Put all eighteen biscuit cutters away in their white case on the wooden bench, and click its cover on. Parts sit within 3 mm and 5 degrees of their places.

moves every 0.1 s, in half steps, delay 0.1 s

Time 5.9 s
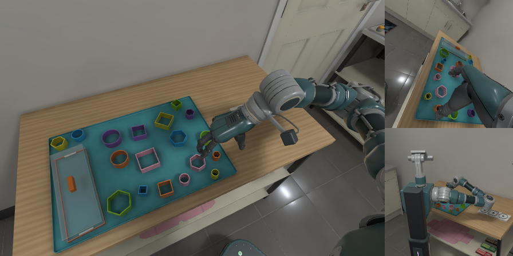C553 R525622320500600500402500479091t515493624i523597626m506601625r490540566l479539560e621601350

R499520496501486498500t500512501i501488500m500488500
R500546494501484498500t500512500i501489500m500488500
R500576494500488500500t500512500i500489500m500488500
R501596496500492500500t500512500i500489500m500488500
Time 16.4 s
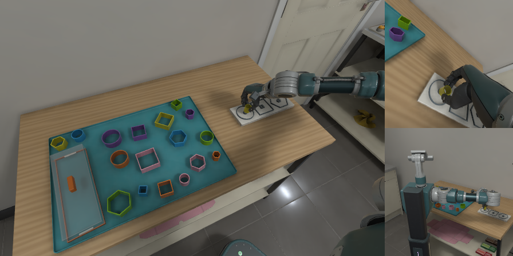C553 R562654393500600500458501591020t516527624i524561625m507563625r490543556l478542551e646578341

hold
hold
hold
hold
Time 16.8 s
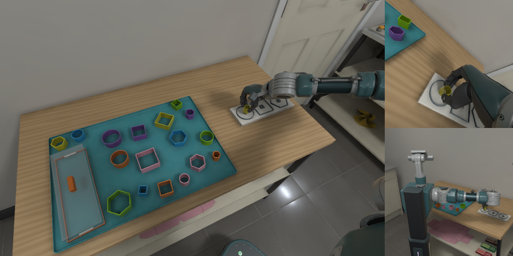C553 R562654393500600500458500591020t516527624i524561625m507563625r490543556l478542551e646578341

R499500497
R501502498
R501502498
R501504498
R501506498
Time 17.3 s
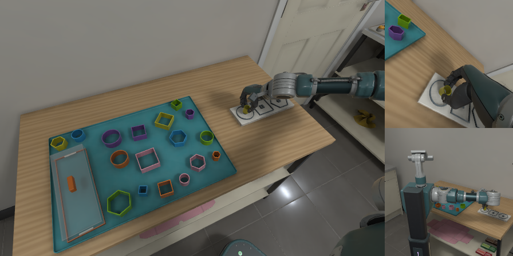C553 R562655393500600500458500591020t516527624i524561625m507563625r490543556l478542551e646578341

R501508498
R499508496
R499508496
R499506496
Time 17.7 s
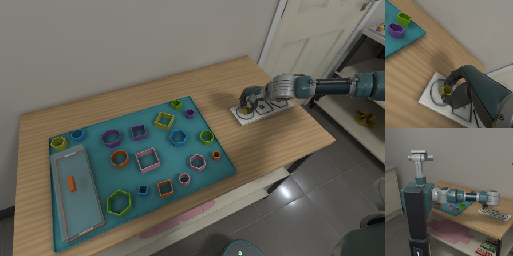C553 R562657393500600500458500591020t516527624i524561625m507563625r490543556l478542551e645579341

R499504497
R501498498
hold
hold
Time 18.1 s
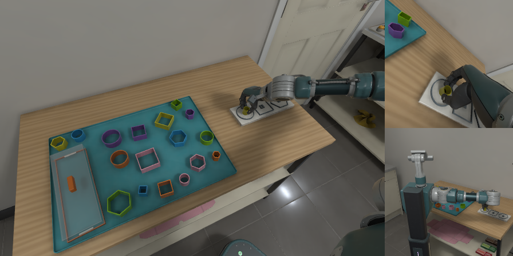C553 R562657393500600500458500591020t516527624i524561625m507562625r490543556l478542551e645579341

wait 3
R499500496t500508498i500498499m499496499
R499502496t500502500i500499500m500499500
Rt500499500i500501500m500501500
Rt500498500i500501500m501501500
Rt500498500i500502500m500502500
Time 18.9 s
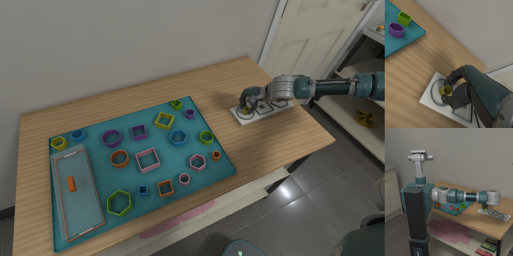C553 R562657393500600500458501591024t515525624i524562625m507564625r490543556l478542551e645579341

R501496498t500498500i500503500m500502500
R501482498t500494500i500510500m500508500r500499502l500499501
R498464495t500495500r500496504l500500503
R486450485500496500500t500498500r500499505l500499504
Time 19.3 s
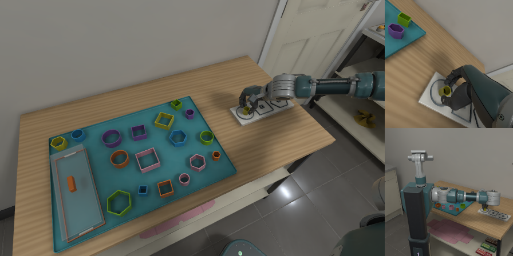C553 R562654392500600500458501591036t515520624i524571625m507571625r490542558l478541552e646578341

R472444471500490500500r500499503l501497504
R447456450500482500500r500501504l501498504
R428472433500478500500l501499504
R418486425500476500500r500501503
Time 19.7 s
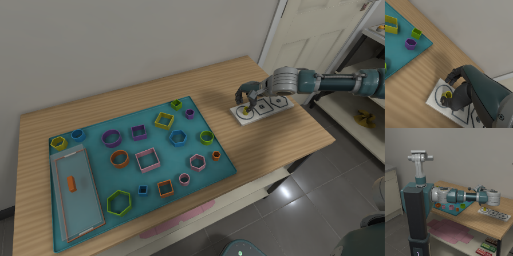C553 R550645381500600500446500584037t515521624i524573625m507572625r490541563l479539558e644578342

R417496423500474500500r500500502
R417500421500472500500l500500501
R417500421500474500500r500499501e442498535
R417498421500474500500r500499501e433494534
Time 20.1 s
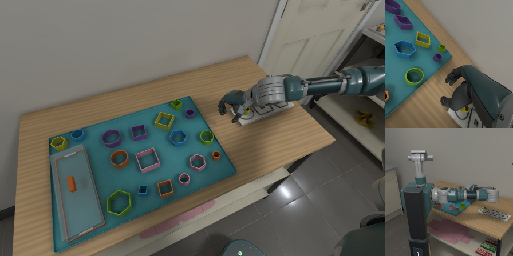C553 R532645365501600500431500572037t515521624i524573625m507572625r490541565l479539560e633578349

R417496423500474500500e430494531
R417498423500474500500e425500527
R418500423500474500500e421500526
R418500423499474502500e417500520
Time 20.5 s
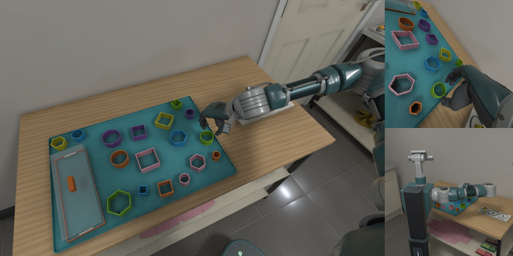C553 R517645351501600500420501560037t515521624i524573625m507572625r490540566l479539560e616577356

R417498423499474502500e414500517
R417498421500474500500e407500512
R417498421502474501500e406498508
R417498423501474503500
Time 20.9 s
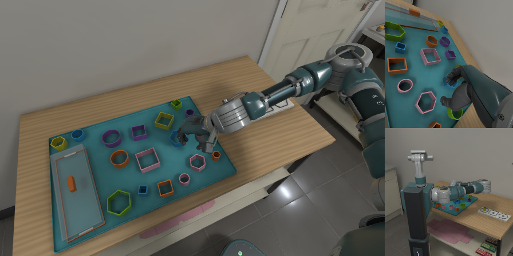C553 R497645333500600500409500541037t515521624i524573625m507572625r490540566l479539560e596577358

R418498423499474502500
R419498422500474500500
R417498421500474500500e406498485
R417500421500474500500e408498479
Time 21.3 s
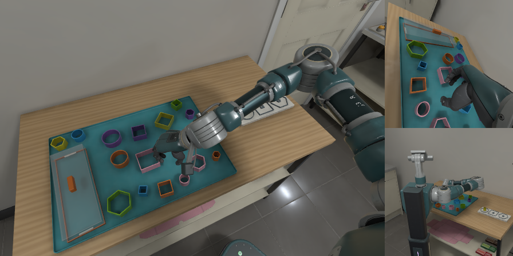C553 R480644317501600500403501523037t515521624i524573625m507572625r490540566l479539560e575577356

R420502426499474502500e412500474
R434510435499478502500
R449516451502484501500
R470524471502490501500
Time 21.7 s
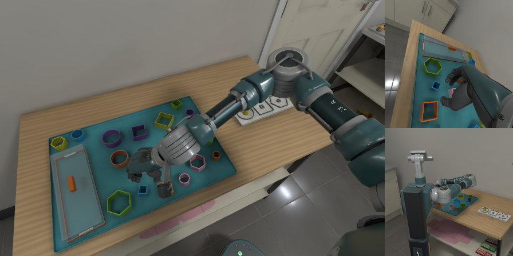C553 R467647305501600500400501509037t515521624i524573625m507573625r490540566l479539560e558578350

R486528485
R496522492499498502500
R499512496
R501506498
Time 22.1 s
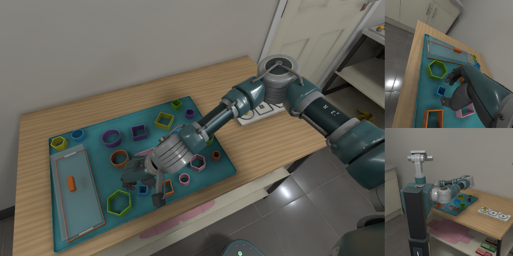C553 R466651304500600500400500507037t515521624i524573625m507573625r490540566l479539560e556582349

hold
hold
hold
R499498497500496500500t500502500i499499500m500498500
R499504497500492500500t500507499i499497499m499496499r500500499l500500499
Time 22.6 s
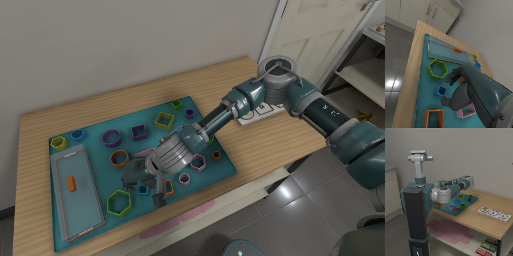C553 R465651304500600500400500505035t515522624i524572625m507571625r490540566l479539560e556582349

R497526497500488500500t500502500i500499500m500499500r500500501l501500500
R498550495500488500500t500499500r500500501
R499546496500492500500
R501526498
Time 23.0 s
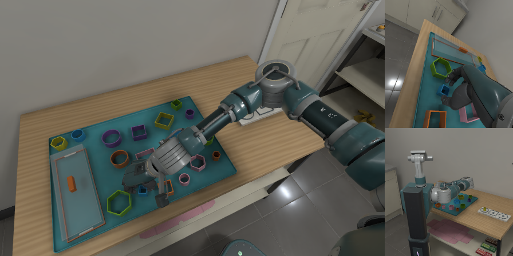C553 R465659304500600500400500498034t515522624i524572625m507571625r490540566l479539560e556586349

R501508498
hold
hold
Rt500502500i500497500m500497500
Rt500504500i500495500m500495500
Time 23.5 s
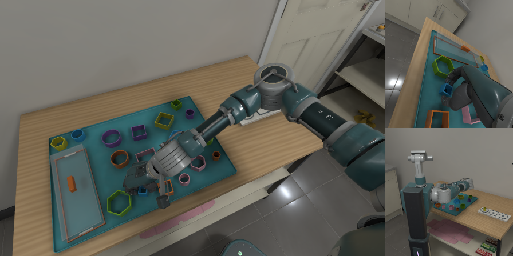C553 R465660304500600500400500499033t515522624i524571625m507570625r490540566l479539560e556587349

Ri500495500m500495500
Rt500504500i500495500m500495500
Rt500503500i500495500m500494500
Rt500499500i500495500m500499500
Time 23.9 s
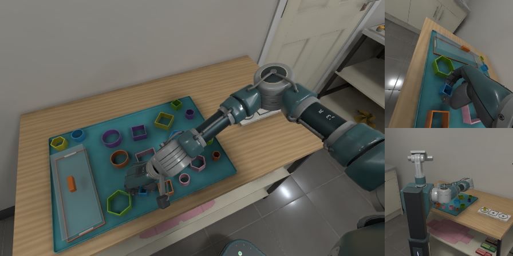C553 R465660304500600500400500499024t515525624i524565626m507564626r490540566l479539560e556587349

Rt500504499i499499499m499498499r500500499
Rt501509498i499498499m499497498r500500497l500500498
R501498498t501514497i499497499m500495498l500500497
R501484498t501512497i500495499r500500497e496484499
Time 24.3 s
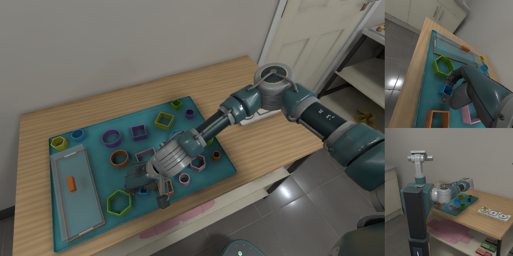C553 R465660304500600500400500499023t515526624i523565625m506564625r490540564l479539558e556587349

R503466499i499494498m500494498r500500497l501500497
R514448507500504500500r500500497
R533442522500508500500r500500497l500500498
R553440542500514500500r500500497l500500498
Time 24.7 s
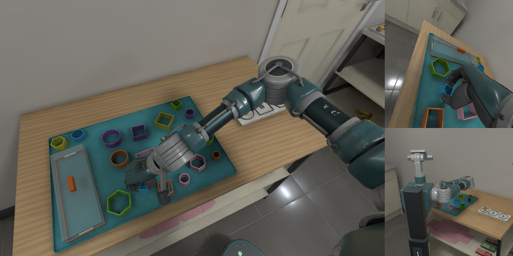C553 R468651306499600500400499501023t515527624i523564625m506564625r490540561l479539555e560581351

R572452554500520500500e578470531
R582468564500524500500t500511498r500501497l500501498e590478527
R587484568501524498500e598488523
R588494570501524498500e602498518
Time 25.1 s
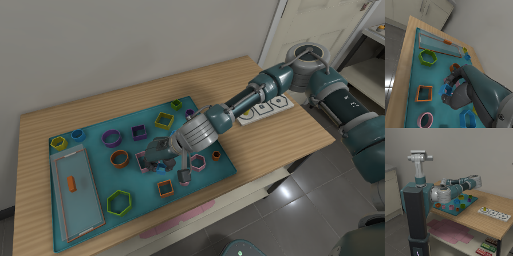C553 R484643320499600500402499517023t515526624i523564625m506564625r491541557l479540552e579576357

R589498568501524498500i500495499r499501499l500501499e604500510
R589500568501524498500e606502505
R589500568500524500500e609502497
R588500570500524500500r500502499l500501499e609502491
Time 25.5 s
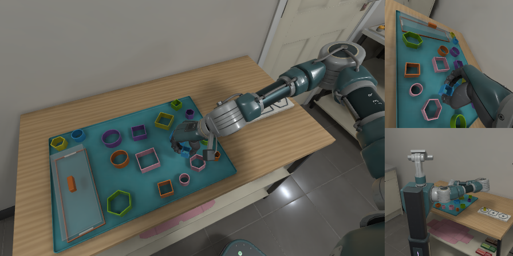C553 R503643335499600500406499535023t515526624i524564625m506564625r490542557l478541552e602576358

R588500570500524500500e605500483
R588500570501524498500e598502479
R589500568501524498500e597504470
R589500568501526498500e591504468
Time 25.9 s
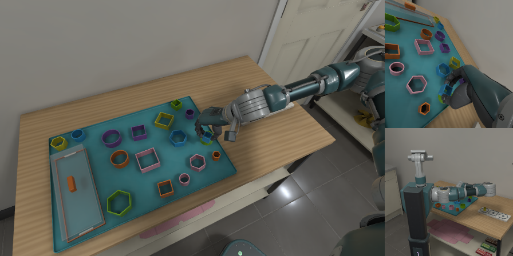C553 R524643353500600500415500553023t515526624i524564625m506564625r490543556l478542551e623577353

R589500568500526500500e587502462
R588498570500524500500
R588498570500524500500
R588500570501524498500
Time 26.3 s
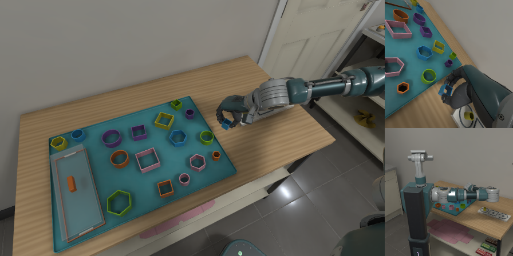C553 R543643368500600500426500567023t515526624i524564625m506564625r490543556l478542551e641578345

R588500570501524498500
R588498570500526500500
R589498568500526500500
R589500568500524500500e538506462
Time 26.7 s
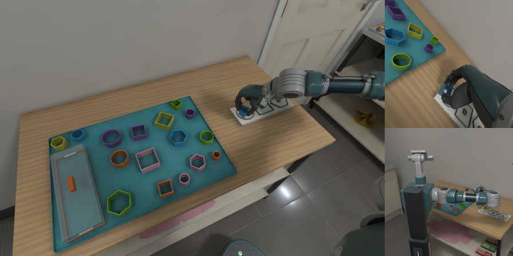C553 R559643382500600499438500578023t515526624i524564625m506564625r490543556l478542551e652578336

R588498570503524499500e533508467
R588500570501524498500e526506473
R584508565500524500500e517502481
R563524549500518500500e507502492
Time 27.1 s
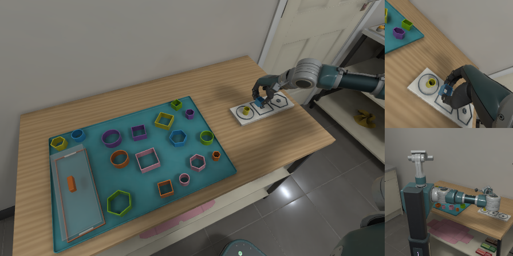C553 R579645399500600500454500589023t515526624i524564625m506564625r490543556l478542551e657579330

R540538531503512499500
R519540513
R506534502
R499522497500500500500
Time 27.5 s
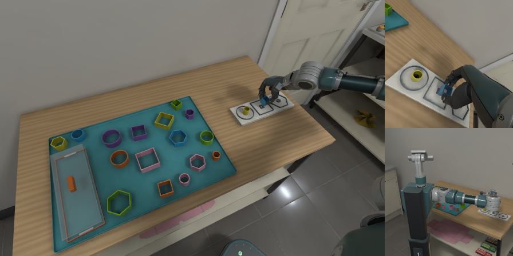C553 R583652402500600500457500590023t515526624i524564625m506564625r490543556l478542551e657579331

R499514497
hold
hold
hold
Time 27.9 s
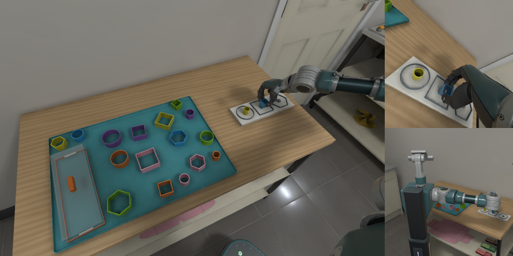C553 R583654402500600500457500590023t515526624i524564625m506564625r490543556l478542551e656579332

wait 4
R499500497
R496500499
R496502501
R498504499
R499508497
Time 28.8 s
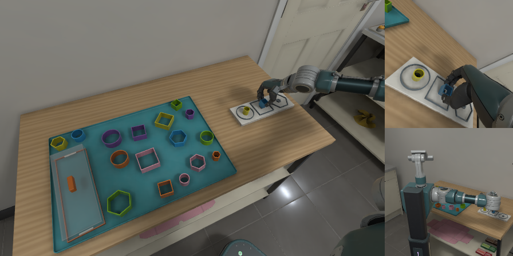C553 R582655402500600500457500590023t515526624i524564625m506564625r490543556l478542551e656579332

R499508497
R499508497
R501508498
R501506496
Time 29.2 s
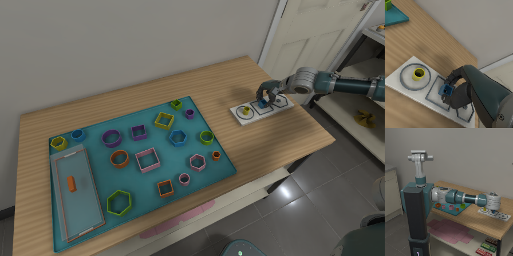C553 R582657402500600500457500590023t515526624i524564625m506564625r490543556l478542551e655579333

hold
R499500496
hold
hold
Rt501506499i500497500m500497499
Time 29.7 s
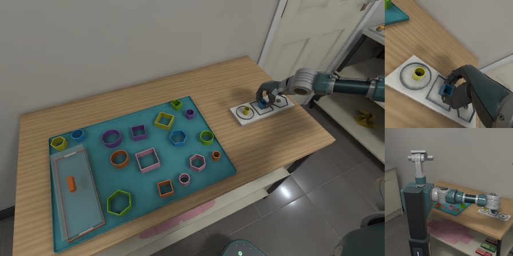C553 R582657402500600500457500590024t515526624i524565626m507564626r490543556l478542551e655579333

R499502497t501500500i500499500m500499500
Rt500499500i500501500m500501500
R499504496t500498500i500502500m500502500
Rt500498500i500503500m500502500
R501494498t500497500i500503500m500503500
R501478498t500496500i500506500m500507500r500498504l500499503
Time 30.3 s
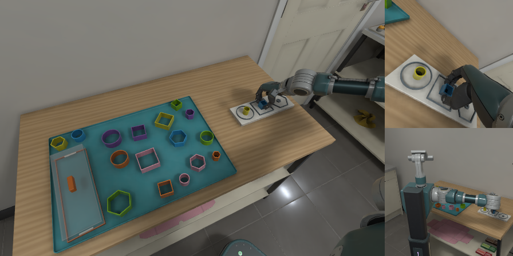C553 R582658402500600500457500590028t515524624i524567626m507567626r490543556l478542551e655579333

R497464497t500497500
R481450487500502500500r500498507l501498506
R461444478500506500500l500499503
R433454460500512500500r500500504l500500503
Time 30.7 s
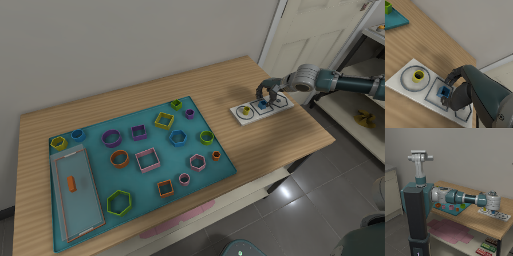C553 R580650401500600500458500591037t515521624i524572626m507573626r490541562l478540556e656579332

R413472447500516500500r500500502l500500502
R404486435500520500500r500500502
R406494430500520500500
R410498423500520500500r500500501l501500501
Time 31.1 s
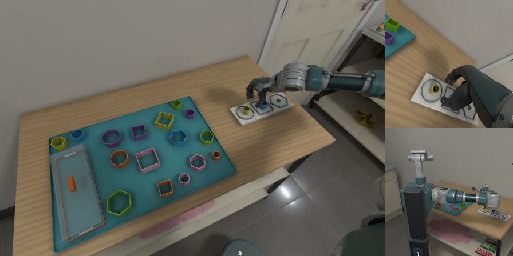C553 R560645388500600500471500596038t515520624i524573626m507573626r490541565l478540558e646578341

R414500418500520500500
R420500411500520500500
R426500407500520500500l500499501e405490548
R432498403500520500500e396488545
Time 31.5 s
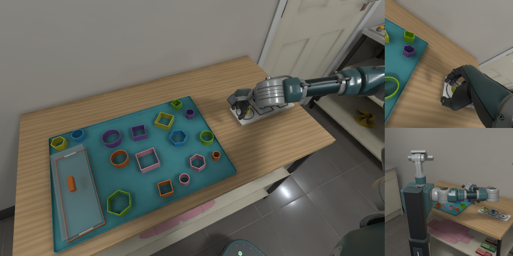C553 R543645370500600500486500599038t515520624i524573626m507573626r490541566l479539559e628578352

R438496398500520500500e390494536
R445500395498520499500e387502529
R452502395498520499500
R462510409500516500500
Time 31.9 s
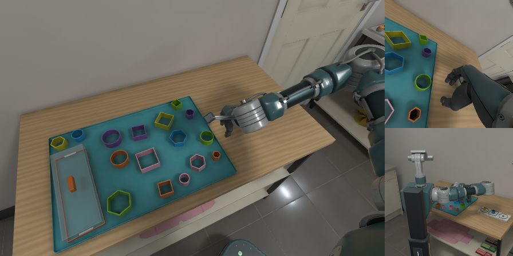C553 R532645351500600500499500600038t515520624i524573626m507573626r490541566l479539560e603577358

R474518428500512500500
R486524455500508500500
R494526475
R498522489498502499500
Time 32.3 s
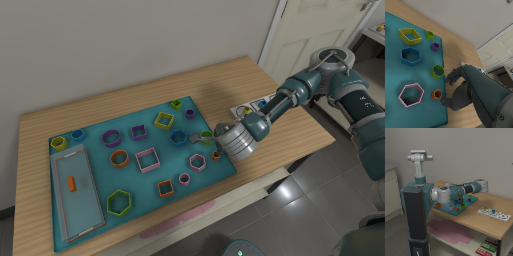C553 R527649338500600501507499600038t515520624i524573626m507573626r490541566l479539560e591581358

R499516496
R499508497500500500500
hold
R501498498
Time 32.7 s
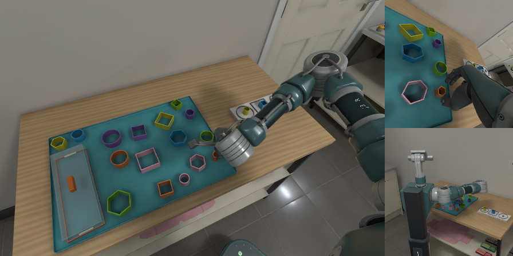C553 R527652338500600500507500600038t515520624i524573626m507573626r490541566l479539560e590583358

hold
hold
hold
R501498498500496500500e504494499
R501504498500492500500e504492499
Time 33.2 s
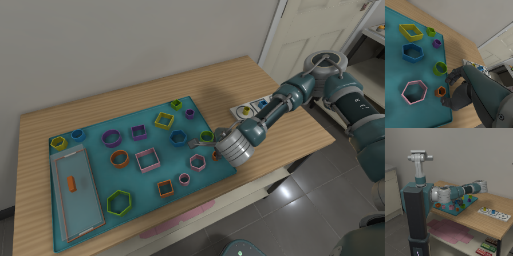C553 R527652338500600500506500600038t515520624i524573626m507573626r490541566l479539560e590582358

R499526497500490500500
R499544497500490500500
R501540498
R501522498
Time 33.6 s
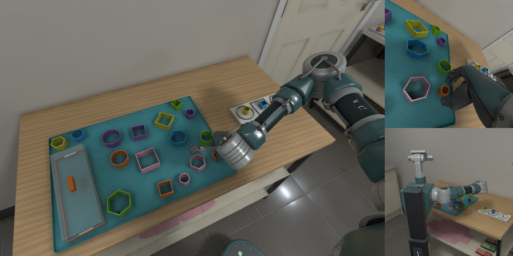C553 R527659338500600500500500600038t515520624i524573626m507573626r490541566l479539560e591584358

R499508496
hold
R501500498
hold
hold
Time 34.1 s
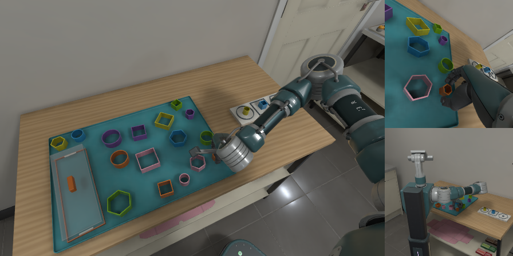C553 R527660338500600500500500600038t515520624i524573626m507573626r490541566l479539560e590585358

hold
Rt500505500i500494500m500494500
hold
Rt500505500i500494500m500494500
Rt500505500i500494500m500494500
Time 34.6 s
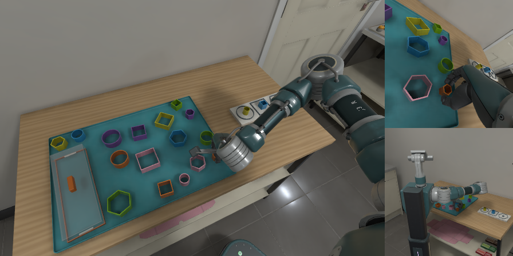C553 R527660338500600500500500600027t515525624i524567626m507567626r490541566l479539560e590585358

Rt500504500i500494500m500494500
Rt500501499i499498499m500498499
Rt501506499i499497499m500498499l500500499
Rt501511497i499496498m499497498r500500497l501501498
